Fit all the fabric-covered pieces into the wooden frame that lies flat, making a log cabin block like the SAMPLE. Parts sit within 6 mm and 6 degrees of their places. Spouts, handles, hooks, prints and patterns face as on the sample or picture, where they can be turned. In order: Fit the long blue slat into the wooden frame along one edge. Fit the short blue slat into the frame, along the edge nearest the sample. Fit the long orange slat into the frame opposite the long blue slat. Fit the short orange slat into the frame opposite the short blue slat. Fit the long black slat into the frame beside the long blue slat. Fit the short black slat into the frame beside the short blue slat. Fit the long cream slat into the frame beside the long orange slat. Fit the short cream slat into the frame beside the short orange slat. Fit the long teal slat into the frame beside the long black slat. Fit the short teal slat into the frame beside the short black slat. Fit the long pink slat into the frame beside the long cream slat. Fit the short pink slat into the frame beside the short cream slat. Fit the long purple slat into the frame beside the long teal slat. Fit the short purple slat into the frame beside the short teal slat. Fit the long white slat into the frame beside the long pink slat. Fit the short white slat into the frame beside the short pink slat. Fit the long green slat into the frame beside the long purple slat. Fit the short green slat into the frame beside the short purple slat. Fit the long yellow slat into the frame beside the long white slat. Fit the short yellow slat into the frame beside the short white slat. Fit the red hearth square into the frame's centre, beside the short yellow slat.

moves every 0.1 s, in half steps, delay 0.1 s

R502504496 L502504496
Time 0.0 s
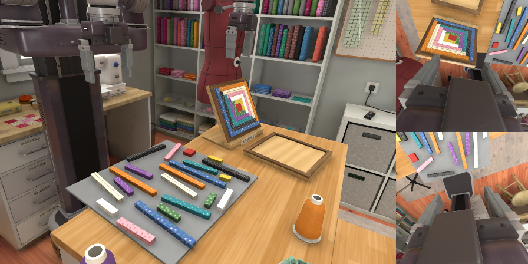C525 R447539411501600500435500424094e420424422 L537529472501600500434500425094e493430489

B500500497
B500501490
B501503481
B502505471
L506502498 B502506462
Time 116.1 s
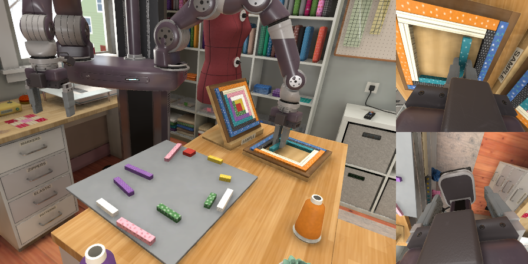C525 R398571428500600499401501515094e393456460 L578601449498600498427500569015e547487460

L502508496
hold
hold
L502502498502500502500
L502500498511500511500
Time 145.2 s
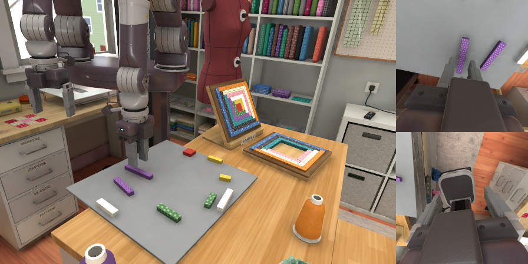C525 R398571428500600499401500515094e393458462 L463596405501600499447500415031e468475422

L502532496
L502536496
L500530496
L500524498
L502514498
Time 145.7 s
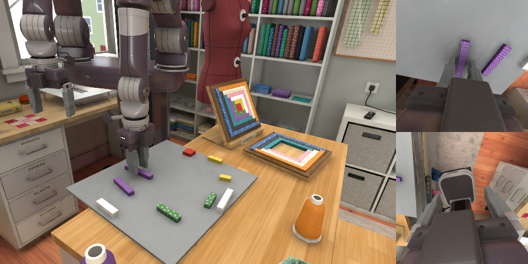C525 R398571428500600499401500515094e393458462 L463603405501600499448500415031e467480419

L502508496
hold
hold
L502502496500500500469
hold
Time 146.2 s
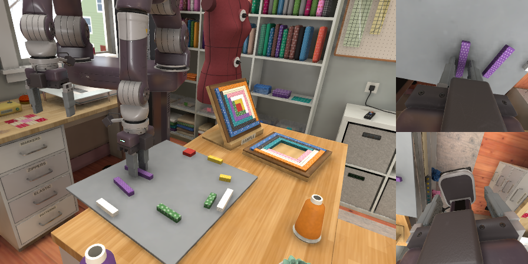C525 R398571428500600499401501515094e393458462 L463604405501600499448499415031e467482418

hold
hold
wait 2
L502492496500500502500
L502478496
L504464498
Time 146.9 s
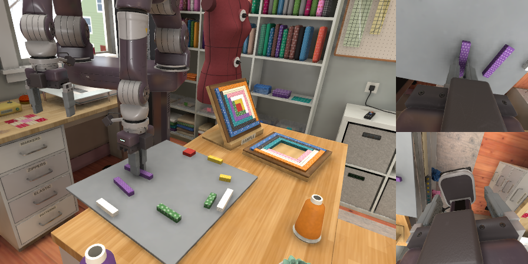C525 R398571428500600499401501515094e393458462 L463603405500600499448499415015e467481419

L508458499
L526468500
L548482504502502500500
L577488508500504500500
L601486515498504500500
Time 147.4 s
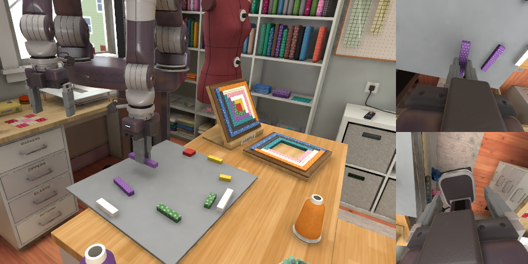C525 R398571428500600499401501515094e393458462 L468594405500600499447499415015e472473423

L612488520498504498500
L614488522498506498500
L612490522
L614492526500504496500
L612496528500506494500
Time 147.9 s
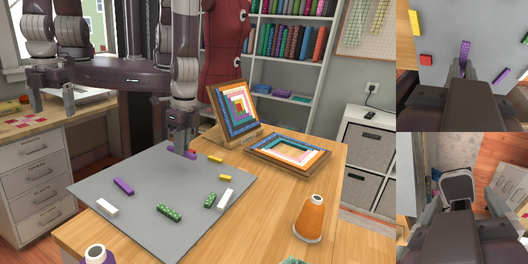C525 R398571428500600499401501515094e393458462 L496589411499600496444496418015e494468429

L613496530498506494500
L615498532498504494500
L613502532500504494500
L613504534500506494500
L611506536500506494500
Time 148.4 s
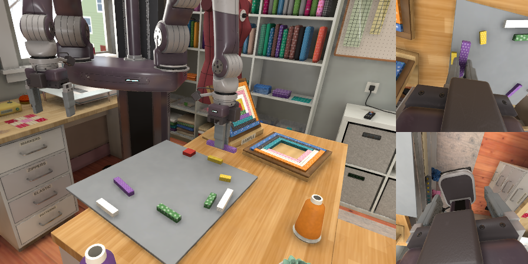C525 R398571428501600499401501515094e393458462 L526588419502600494440497420015e513467438

L609508538502504494500
L609510540502504494500
L609510542502504494500
L607512542502504494500
L608516544502504494500
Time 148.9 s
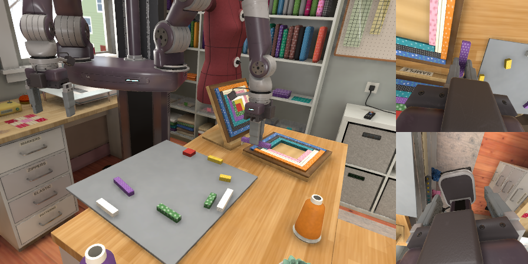C525 R398571428500600499401501515094e393458462 L555589431506600493436499423015e529471449

L604518544502504494500
L604520546502506496500
L600522547500506496500
L581520540498504496500
L560514528498502498500
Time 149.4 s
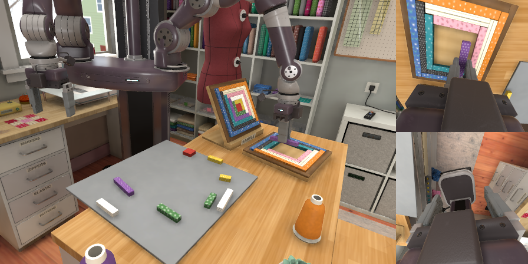C525 R398571428500600499401501515094e393458462 L582593444509599493432501426015e543480459

L533510514
L512506501500500498500
hold
hold
L504508498
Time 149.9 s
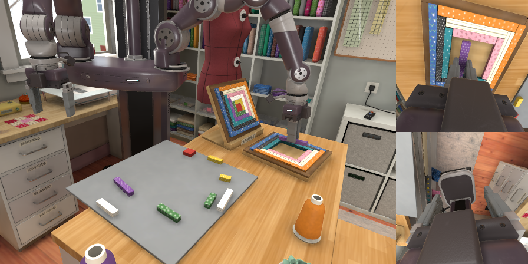C525 R398571428500600499401501515094e393458462 L589594448510599492432501427015e546483463

L506514498
L504524498
L504528496
L500522498
L498512500
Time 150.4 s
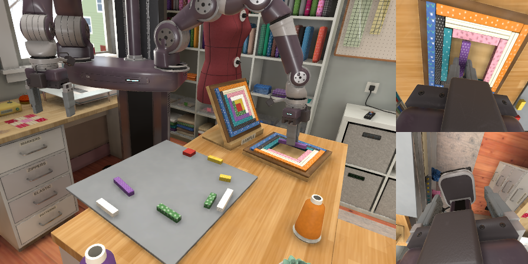C525 R398571428500600499401501515094e393458462 L590598448510599492432501427015e548486462

L498514500507500510500
L502522498515500517500
L504522496513500513500
L506516496504500506516
hold
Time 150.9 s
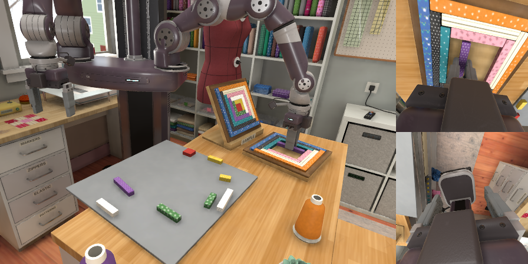C525 R398571428500600499401500515094e393458462 L589602448502600499432500427015e550491460

hold
hold
L502504498504500498500
L502500498511500491500
L502498498521500484500
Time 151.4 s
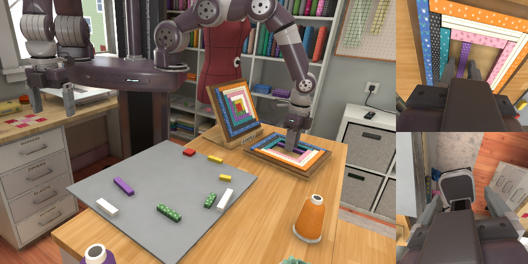C525 R398571428500600499401500515094e393458462 L589602448502600500432501427031e550492460

L502496498527500480500
L502500496525500480500
L508500499515500487500
L510504505
L515504511
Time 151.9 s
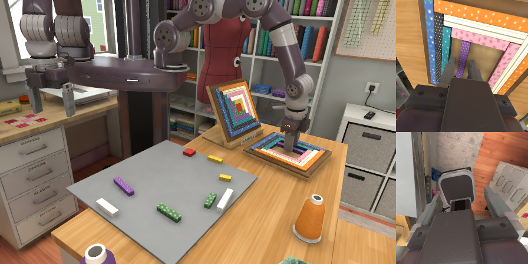C525 R398571428500600499401500515094e393458462 L590601448517597518434524429031e545491453

L519504515
L519504517
L519504517
L515504511500500498500
L510504505
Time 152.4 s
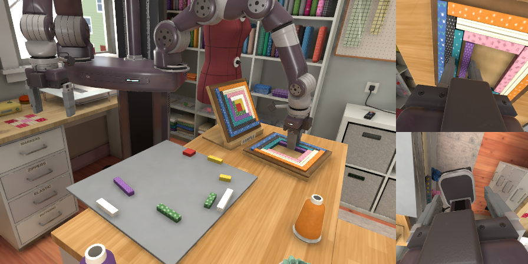C525 R398571428500600499401501515094e393458462 L594601453517597518434525429031e547492455

hold
hold
L497500492
L493494486
L491478487
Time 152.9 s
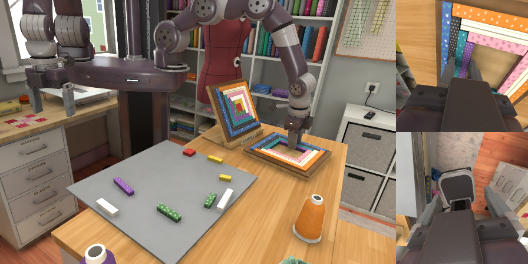C525 R398571428500600499401500515094e393458462 L594600453518597518434525429031e547491456

L489468489
L481472487500500502500
L464484481498500504500
L439488468
L419488458498502504500
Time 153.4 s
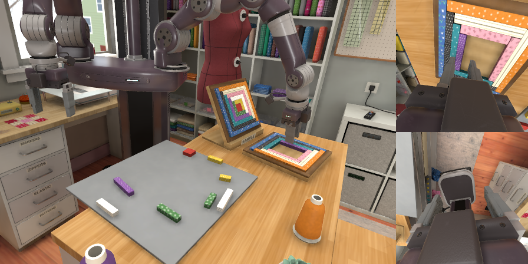C525 R398571428500600499401500515094e393458462 L588593450517597517434524429031e543484454

L408490453496502504500
L404492451496500506500
L404494451496500506500
L404494451496502506500
L406496451496502506500
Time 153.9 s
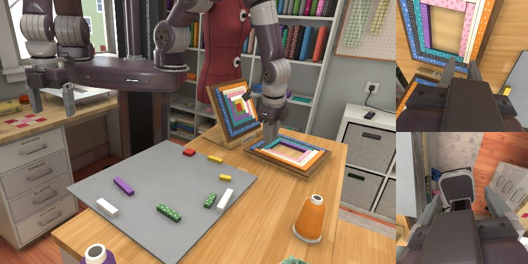C525 R398571428500600499401500515094e393458462 L564589438515598514432520429031e530475447

L406498453496502506500
L404500451494500506500
Re494488525 L404500451494500506500e445466482
L404502451496502506500
L404506451496502506500
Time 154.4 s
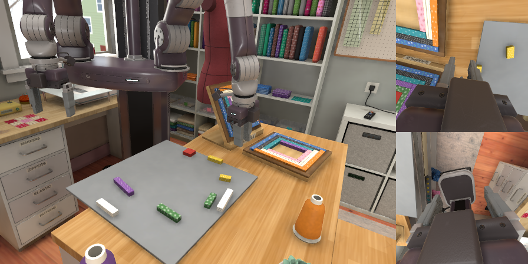C525 R398571428500600499401500515094e393458462 L538587426511599511431515429031e516470438

L404508451496500506500
L406508451494500506500
L404508449494502506500
L402510449496502506500
L404512449496502506500
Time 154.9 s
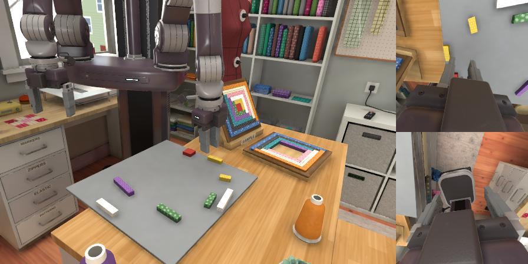C525 R398571428500600499401500515094e393458462 L511588413508599507429510430031e500469430

L406514449495502508500
L406516449495500508500
L406518451496500506500
L404520451496502504500
L404520449494502504500
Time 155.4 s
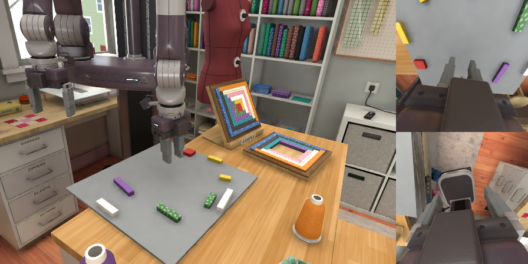C525 R398571428500600499401500515094e393458462 L485591401504600504428505430031e483473424

L404520449
L406522451496500506500
L425522457496502506500
L445516468496502504500
L471510482
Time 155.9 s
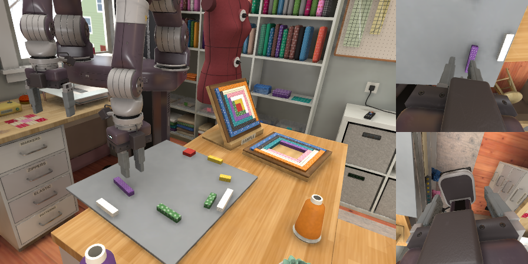C525 R398571428500600499401500515094e393458462 L461595389501600501427501431031e468480419

hold
hold
hold
L500520494498500502500
L497536492498498502500
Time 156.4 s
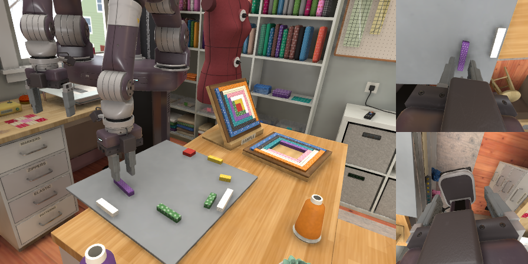C525 R398571428500600499401500515094e393458462 L457596387500600500427500432031e466481419

L500538494
L502532496
L502524498
L500516496
L500508496
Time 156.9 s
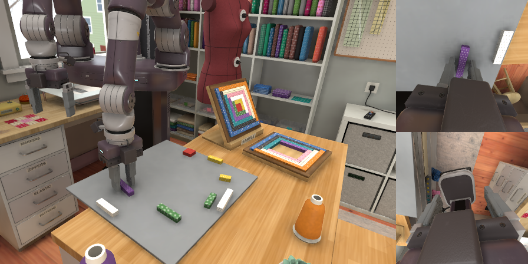C525 R398571428500600499401500515094e393458463 L457604387499600499428499431031e466487416

hold
L502504498500500500469
hold
hold
hold
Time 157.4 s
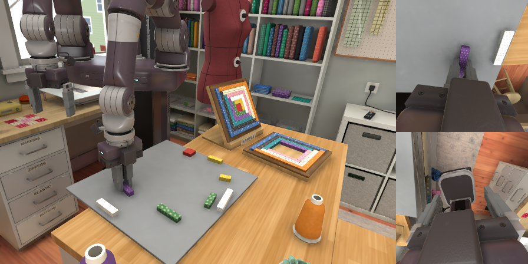C525 R398571428500600499401501515094e393458462 L457604387499600499428499431015e465488416

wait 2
L502492496
L502478496
L502464496
L504458500500502500500
L521468506500508500500
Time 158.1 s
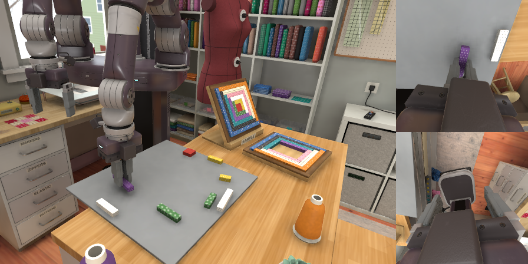C525 R398571428500600499401500515094e393458462 L457599387499600498428498431015e466484418

L541484517500514500500
L568490527500522500500
L587488536500530498500
L595488543500534496500
L595488543500534496500
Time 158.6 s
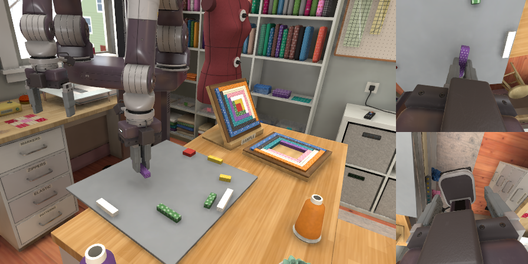C525 R398571428500600499401501515094e393458462 L470592393499600497417497444015e475475422

L597490543500534496500
L597492543502534496500
L598494545502534498500
L599496543500534502500
L599498543498534504500
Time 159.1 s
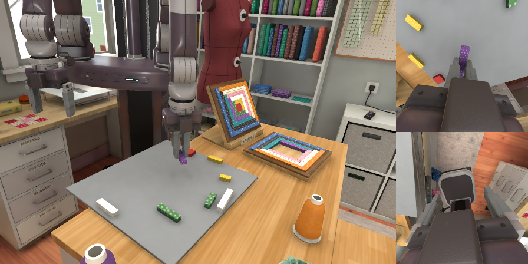C525 R398571428500600499401501515094e393458462 L496589405500600496404499473015e492469429

L600500545496534504500
L599502543496534502500
L599504543496534500500
L597506543498532498500
L599506543498534498500
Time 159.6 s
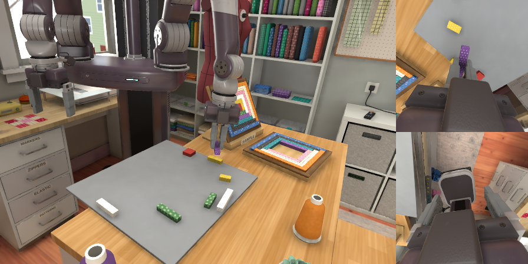C525 R398571428500600499401501515094e393458462 L522588418494600493400494504015e512469440

L599508543498534498500
L599510543498534498500
L597512543498534498500
L599514543496534498500
L601516543496532498500
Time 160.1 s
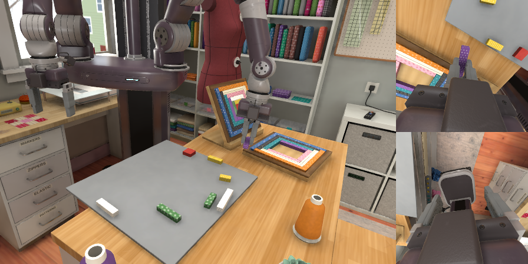C525 R398571428500600499401501515094e393458462 L547589431492599492406495535015e527474451

L599516541496532496500
L599518543496534496500
L597520541496532498500
L581520534496526498500
L560516524498520498500
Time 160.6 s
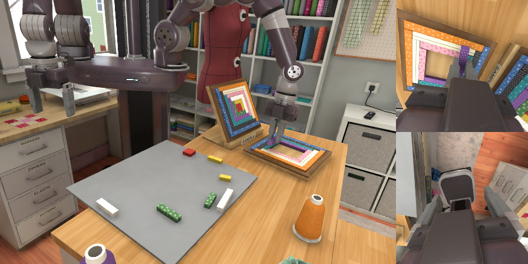C525 R398571428501600499401501515094e393458462 L573593443490599490421498562015e541483461

L533508512
L512506503500504498500
hold
hold
L504508496502498502500
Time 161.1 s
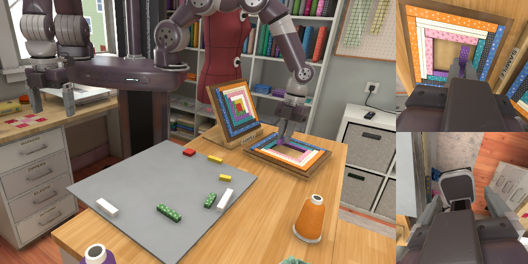C525 R398571428500600499401501515094e393458462 L580594446491599490428500569015e545487463

L504512496
L504522496
L504528498
L504522500
L506512502502500498500
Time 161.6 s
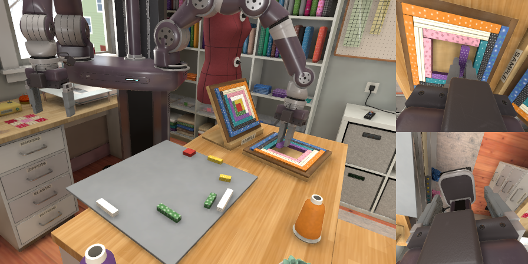C525 R398571428500600499401501515094e393458462 L581598446490599491427499568015e546490463

L506514502511500489500
L504522498521500480500
L502520494517500485500
L502514494506500496516
hold
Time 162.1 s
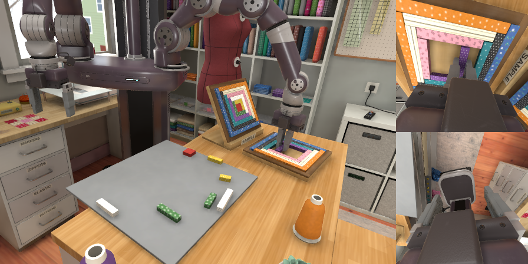C525 R398571428500600499401501515094e393458462 L581602446500600501427500568015e544491459

hold
hold
L502504498502500502500
L502500498511500509500
L504496498517500519500
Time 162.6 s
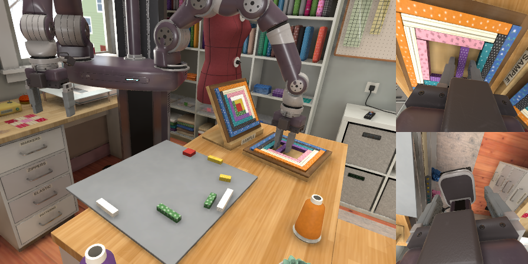C525 R398571428500600499401501515094e393458462 L581602446498600502427497568031e544492458

L504498498522500524500
L504500498522500522500
L498502502513500513500
L494502506
L489502511
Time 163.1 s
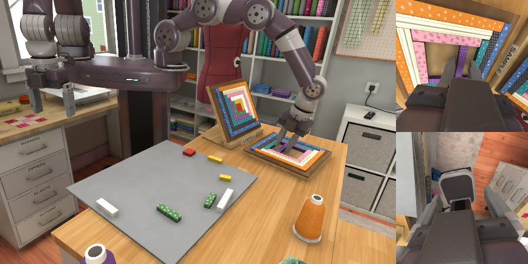C525 R398571428500600499401500515094e393458462 L580601447483597517429475566031e548498454

L485504513
L485504513
L485504513
L491504511
L496504504
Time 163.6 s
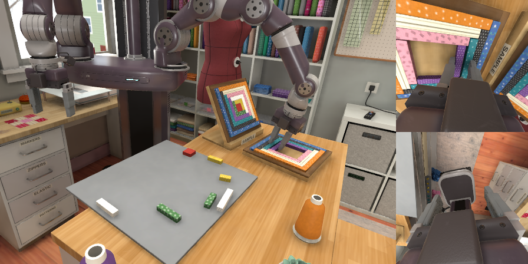C525 R398571428500600499401500515094e393458462 L576601451483597517429476566031e546495456

L500504500
hold
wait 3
L504504500
hold
hold
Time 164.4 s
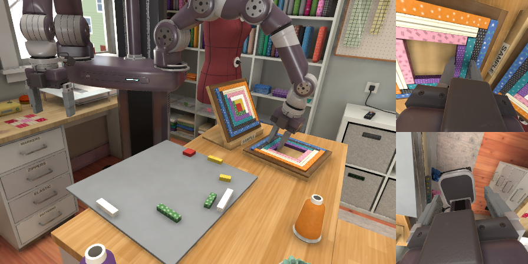C525 R398571428500600499401501515094e393458462 L576600452483597517429476566031e546494456

hold
L508500493
L513494487
L511480485
L501468486500500500493
L490468479500498500500
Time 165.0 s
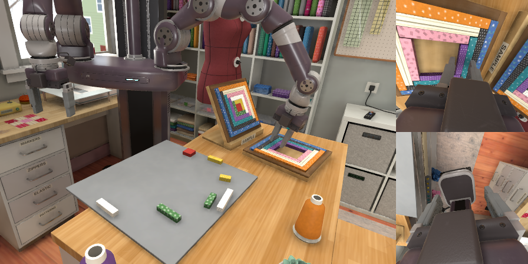C525 R398571428500600499401500515094e393458462 L577597450483597517429476566031e546493456

L480478467500496498500
L464482445498492496500
L448482424496490494500
L441484414496490494500
L439488412496490494500
